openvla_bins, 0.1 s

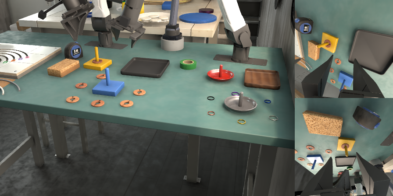R -258 -231 1157, 42 82 40, 6 -46 89, 70. L -80 -205 1140, -33 80 51, 89 44 -11, 60. Camera 1323, -3 -89 -46

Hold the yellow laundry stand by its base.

done
